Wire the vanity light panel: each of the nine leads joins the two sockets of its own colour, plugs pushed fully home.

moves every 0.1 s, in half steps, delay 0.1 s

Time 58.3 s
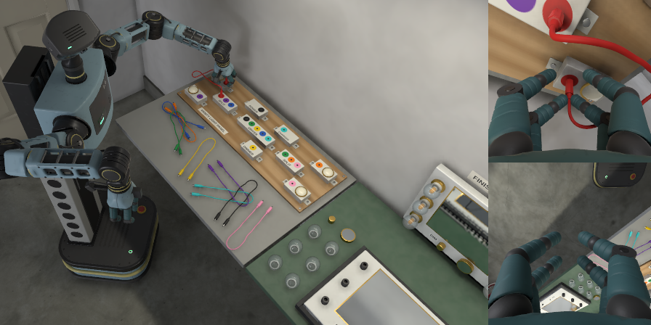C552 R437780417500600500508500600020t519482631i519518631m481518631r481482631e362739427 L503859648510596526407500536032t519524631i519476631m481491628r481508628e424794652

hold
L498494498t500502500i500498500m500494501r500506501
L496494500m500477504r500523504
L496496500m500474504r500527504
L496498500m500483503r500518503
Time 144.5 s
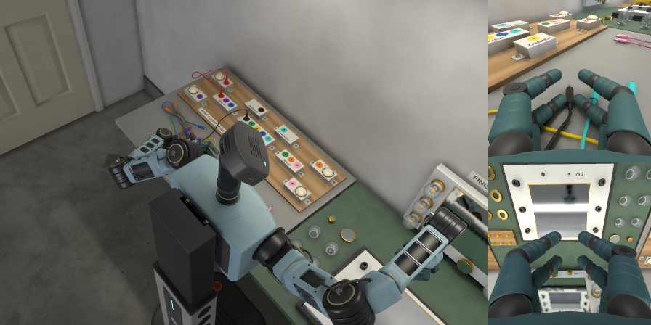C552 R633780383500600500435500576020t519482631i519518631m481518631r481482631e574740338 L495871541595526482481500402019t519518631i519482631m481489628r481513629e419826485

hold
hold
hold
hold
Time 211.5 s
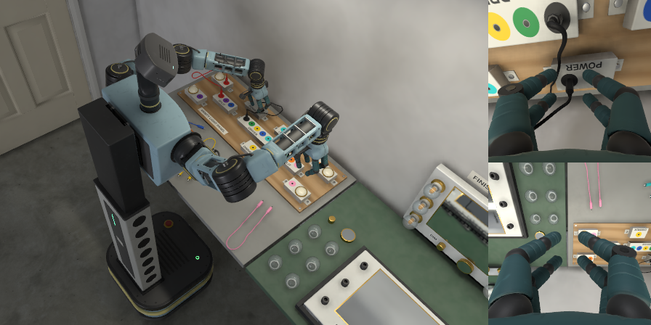C552 R570780466500600500434500575020t519482631i519518631m481518631r481482631e510739420 L541858608514598510445500584031t519523631i519476631m481475631r481526631e457795602

L496500500
L496506498
L494514498498500502500
L494518498
L494518498498500502500
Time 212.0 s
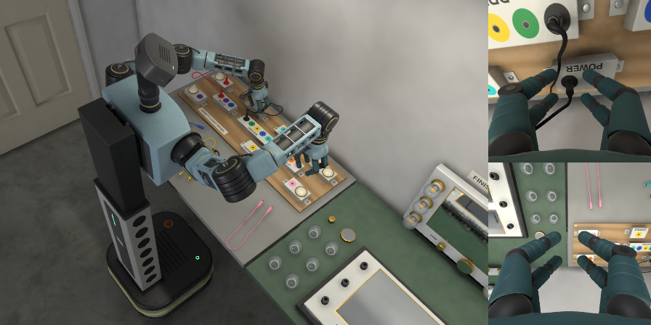C552 R570780466500600500434500575020t519482631i519518631m481518631r481482631e510739419 L541859608514598510445500584031t519524631i519476631m481476631r481524631e457795602

hold
hold
hold
Lm500503500r500498500
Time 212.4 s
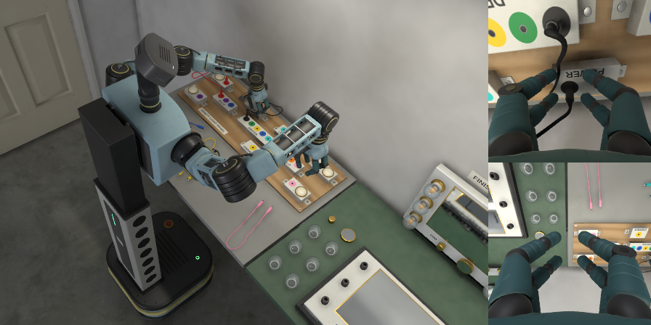C552 R570780466500600500434500575020t519482631i519518631m481518631r481482631e510739419 L541862608513599509445500584031t519524631i519476631m481476631r481524631e457796601

Lm500513498r500487498
Lm500518495r500482495
Lm500518494r500482494
Lm500516494r500484494
Lm500517492r500483492
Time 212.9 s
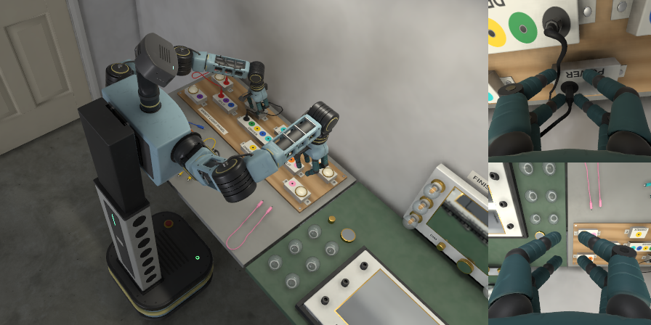C552 R570780466500600500434500575020t519482631i519518631m481518631r481482631e510739420 L541862608513599509445500584031t519524631i519476631m481488629r481512629e457797601

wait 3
L496496500
L496494500
hold
hold
L496494500
hold
hold
R492502502500496500500 Lt500503500i500497500m500482502r500517502
R490506506502490498500 L496496498m500479502r500520502
R484516514502480496500 L496498498m500477502r500522502
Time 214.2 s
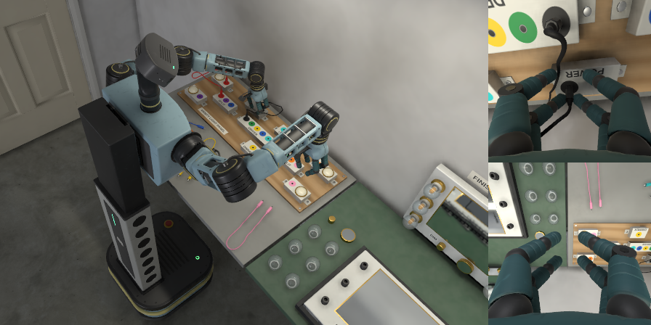C552 R570780466500600500434500575020t519482631i519518631m481518631r481482631e510739419 L541861608513599509445500584032t519524631i519476631m481488629r481513629e457796601

R478524522504472496500 L496500498m500491501r500510501
R474534528504464496500 L496490500m500501500r500500499
R472538532506460496500 L496474500r500496500
R470540534506456496500 L496446500
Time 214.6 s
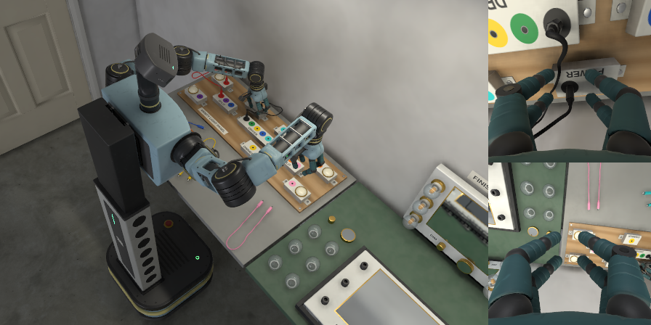C552 R567784469502600502424500565020t519482631i519518631m481518631r481482631e510742417 L541861608513599509445500584037t519526631i519474631m481470631r481531631e457796602

R468540534508456496500 L496420496498498502500
R470538534508456496500 L492396486496492506500
R470540536508456498500 L486388472492484510500r500499500
R472540536508456498500 L480400458488476514500
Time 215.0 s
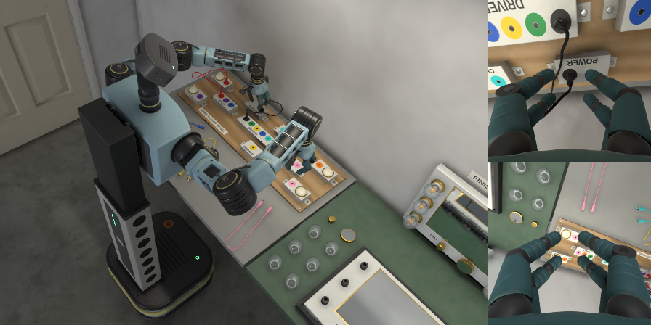C552 R562791475503600506410500543020t519482631i519518631m481518631r481482631e511747414 L540849607512599508444500583037t519526631i519474631m481473631r481527631e457791603

R472540536508454498500 L473420448484470518500e516460486
R472540538508454498500 L471444444482466520500
R470540538508456500500 L469464442480464522500
R470540538508456500500 L469476442478462520500
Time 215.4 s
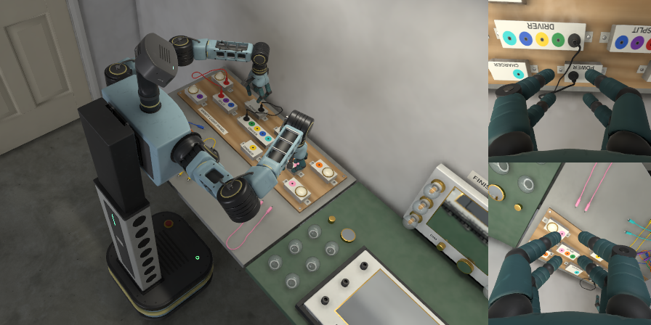C552 R558799481502599511401500517020t519482631i519518631m481518631r481482631e514752412 L537834599502600502431500573037t519526631i519474631m481473631r481527631e459784602

R472540538510456500500 L469482442478462518500
R472540540510456500500 L469484444476464516500
R472540540508456500500 L469486446476464516500
R472540540508456502500 L469486448474464514500
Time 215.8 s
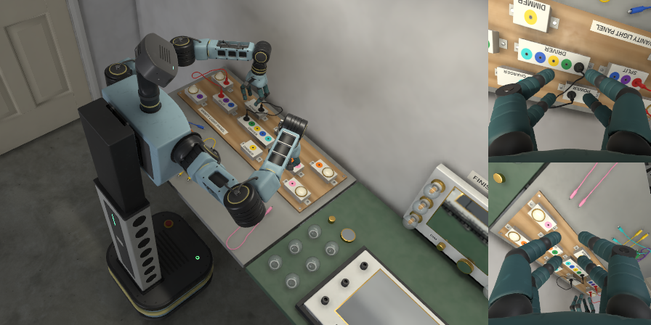C552 R554806488498599517400500490020t519482631i519518631m481518631r481482631e518757412 L532830589493599489417500556037t519526631i519474631m481473631r481527631e460784601

R472540540508456502500 L471488452474462514500
R472540540508456502500 L474488456474462512500
R472540542508456502500 L476488460474462510500
R472540542508456504500 L478488466474462506500
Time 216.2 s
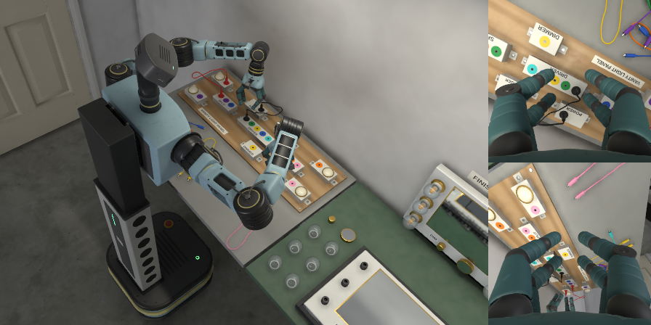C552 R549814496492598520408500461020t519482631i519518631m481518631r481482631e527766414 L527828579489595470406500533037t519526631i519474631m481473631r481527631e457788603

R473542544508456504500 L480490468472462506500e472520524
R473542544508456504500e562642543 L482490474472462504500
R473542544506456504500e557654557 L484492476474462504500
R473540544506456506500e545640567 L484492480474462500500
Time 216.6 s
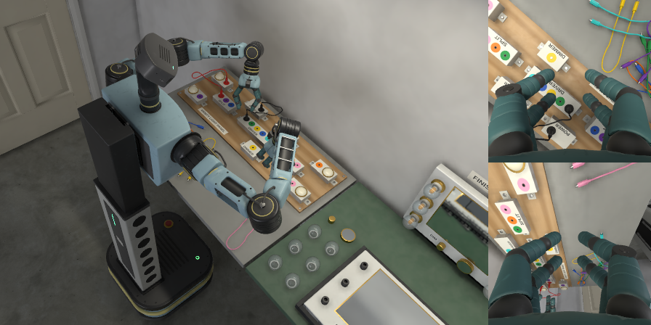C552 R545820503485597521419500441020t519482631i519518631m481518631r481482631e535779418 L524826574494589456401500514037t519526631i519474631m481473631r481527631e453791607

R471540546504456504500 L484492482474462500500
R469540546506456504500 L482492484474462498500
R469538546504456504500 L482492484476462496500
R472534540504462506500 L482494484476460496500
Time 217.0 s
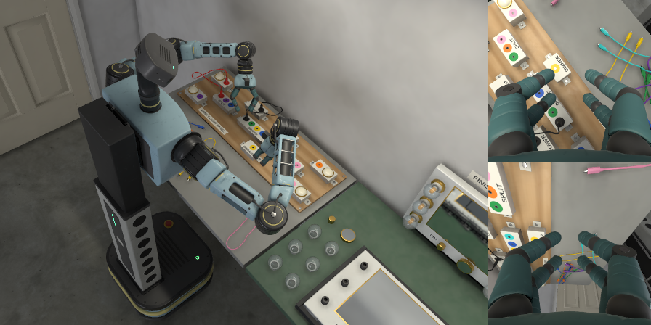C552 R540829512475595518440500420020t519482631i519518631m481518631r481482631e542803432 L522825570507581442401500488037t519526631i519474631m481473631r481527631e442797613

R476528534504468504500e513534546 L484494484476460494500
R484520524502478502500e510514528 L484494482476462492500
R488512514502486502500e508500516 L482494482476462490500
R492506506 L480494482476462490500
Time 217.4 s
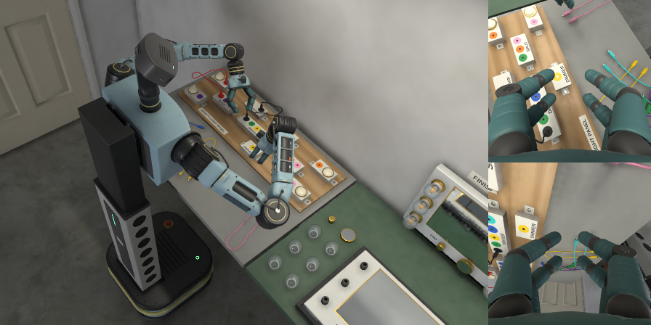C552 R536833517470594515456500410020t519482631i519518631m481518631r481482631e544807438 L520824567525572435406500465037t519526631i519474631m481473631r481527631e432803617

R496502502500496500500 L480494484478462490500
L480494482478462488500
L480494482480462486500
L480494482480460484500
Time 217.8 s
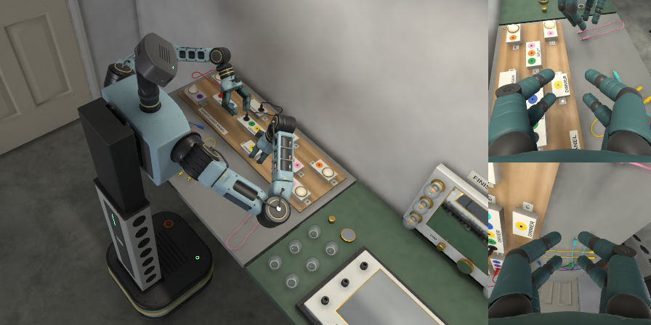C552 R536834518469594514458500409020t519482631i519518631m481518631r481482631e544807438 L518823564542562434416500446037t519526631i519474631m481473631r481527631e422806619

L478494482482462484500
L478496480482462482500
L478496480482462482500
L478496478484462480500
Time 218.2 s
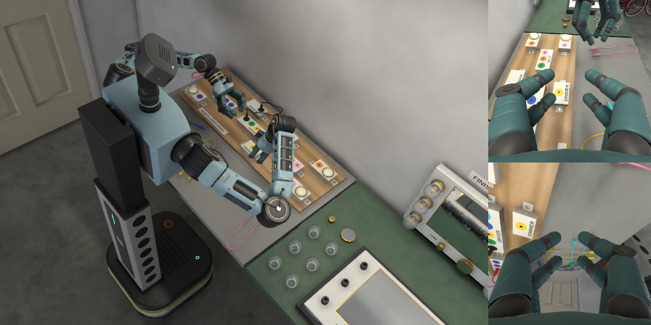C552 R536834518469594514458500409020t519482631i519518631m481518631r481482631e544807438 L515822562562550440431500428037t519526631i519474631m481473631r481527631e410809619

L478496478486462480500
L476496476486462478500
L478494476488464478500
L480494478490468480500e468552466
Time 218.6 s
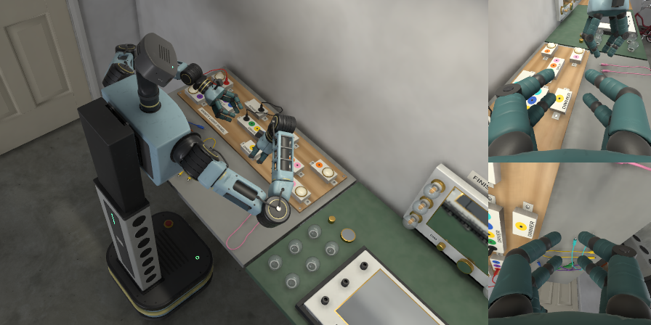C552 R536834518469594514458500409020t519482631i519518631m481518631r481482631e544807438 L512821558582536455451500413037t519526631i519473631m481473631r481527631e398813616

L484494482492472484500
L490496490496480488500
L496498496
L500500500500496496500
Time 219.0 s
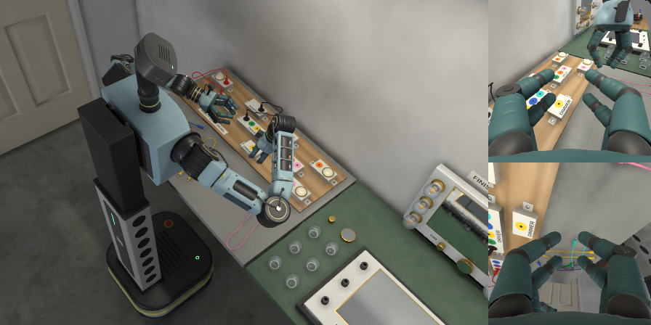C552 R536834518469594514458500409020t519482631i519518631m481518631r481482631e544807438 L510820555590527465464500407037t519526631i519473631m481473631r481527631e395820612

hold
hold
hold
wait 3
R498500498
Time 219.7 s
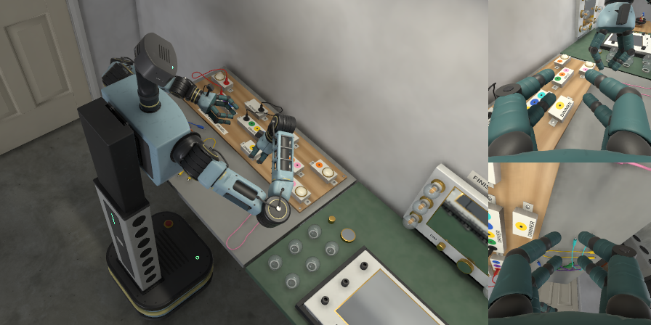C552 R536834518469594514458500409020t519482631i519518631m481518631r481482631e544807438 L510820555591525467466500406037t519526631i519473631m481473631r481527631e395822611

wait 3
B498503500
B492511499
B484524498
B476535497
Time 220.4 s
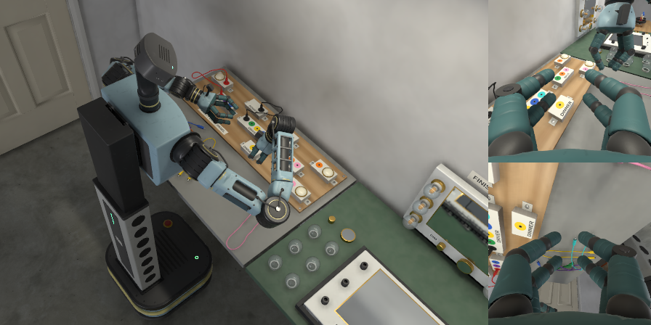C552 R534835518468594514458499409020t519482631i519518631m481518631r481482631e538806439 L508820556591526467466500406037t519526631i519473631m481473631r481527631e389821612

B470544497
R492496502 B467548497
B466549497
L502500498 B468546497
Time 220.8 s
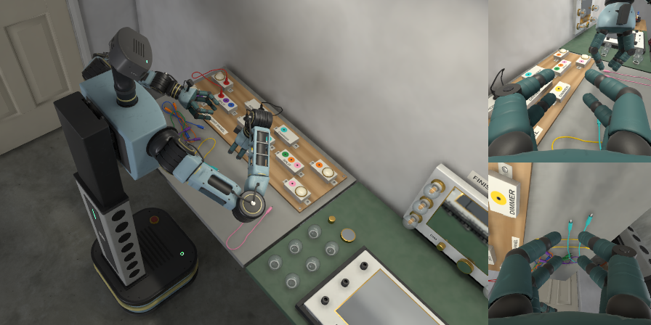C552 R510834524469594514458500409020t519482631i519518631m481518631r481482631e515806444 L484820561591525466465500406037t519526631i519473631m481473631r481527631e367821619

B473539497
B480529497
B488517499
hold
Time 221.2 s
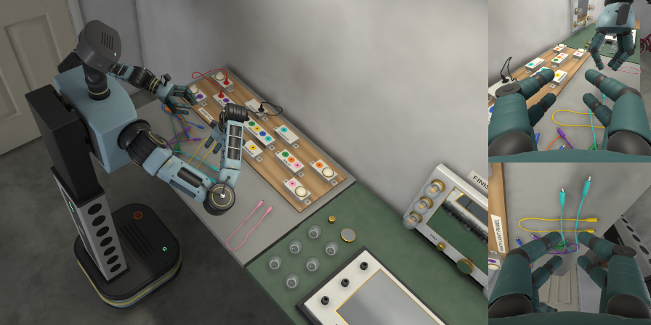C552 R492834528470594514457500410020t519482631i519518631m481518631r481482631e499807448 L466820566590525465464500407037t519526631i519473631m481473631r481527631e353822623

hold
hold
hold
hold
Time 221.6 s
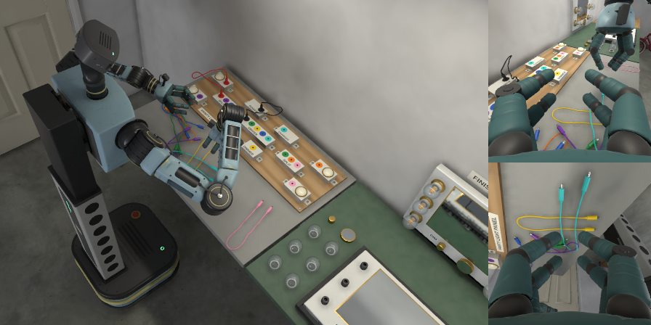C552 R493835527469594514457499410020t519482631i519518631m481518631r481482631e499807448 L468820565590526465464500407037t519526631i519473631m481473631r481527631e353822623

hold
hold
hold
L500508498500496500500t500496500i500504500m500504500r500496500
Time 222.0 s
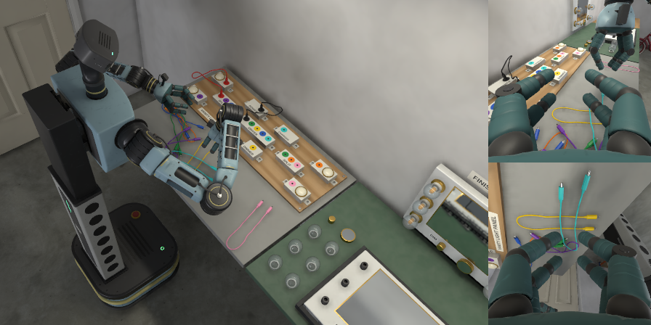C552 R492834528469594514457500410020t519482631i519518631m481518631r481482631e499806448 L467820566590525465464500407037t519526631i519473631m481473631r481527631e353822623

L500518498500490500500t500495500i500506500m500505500r500494500
L498536496500482502500t500495500m500505500
L498552496500472502500t500495500i500506500m500505500r500494500
L496564496502466502500t500499500i500502500m500501500r500498500
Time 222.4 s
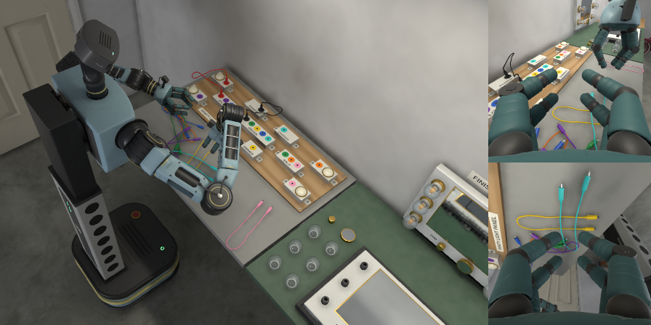C552 R492834528469594514457500410020t519482631i519518631m481518631r481482631e499806448 L467823565592526470469500405028t519522631i519478631m481477631r481522631e352825620

L498570494502462504500t500492497i500512496m500511496r500488496
L498574494500460504500t500498500i500502500m500503500r500498500e479572398
L498574494500460504500t500494498i500510497m500510497r500490497
L498576494500460504500t500503501i500498501m500497501r500502501
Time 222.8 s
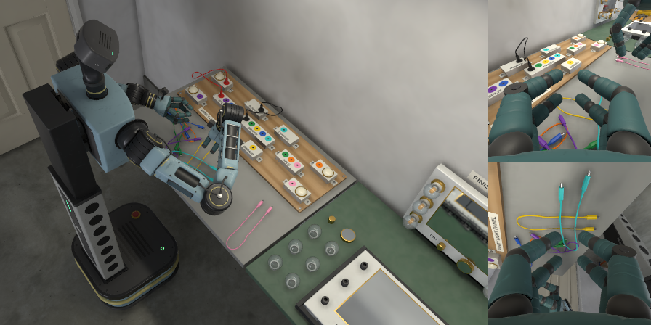C552 R492834527469594514457500410020t519482631i519518631m481518631r481482631e499807448 L467836565596528492492500400015t519516630i519485630m481484630r481515630e348841601

L500574494500460504500t500502501i500497501m500498501r500503501
L500574494500460504500
L500570494500462502500e491524392
L498562496500466502500e497516410
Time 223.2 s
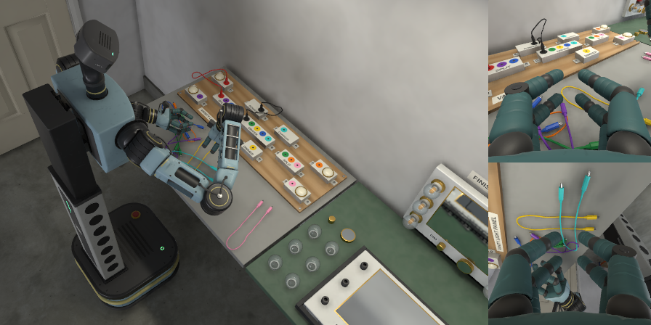C552 R492834527469594514457500410020t519482631i519518631m481518631r481482631e499807448 L468849565594530515515500401019t519518631i519483631m481483631r481517631e345848581

L498552496500472502500i500499500
L498538498500480502500
L498524498500486502500
L498512500
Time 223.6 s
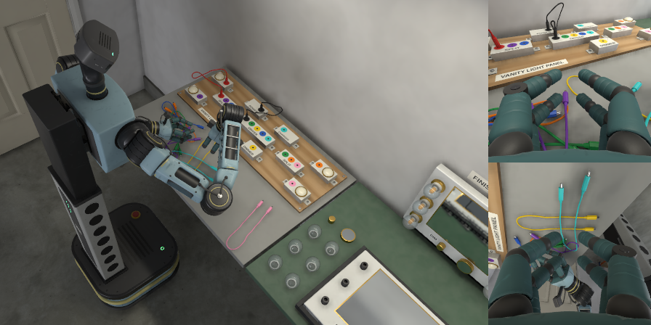C552 R492834527469594514457500410020t519482631i519518631m481518631r481482631e499807448 L468858565591531529531500405020t519518631i519482631m481482631r481517631e345849570

hold
hold
hold
L506506504500500502500t500501500i500499500m500498500r500502500
L514516508498500504500
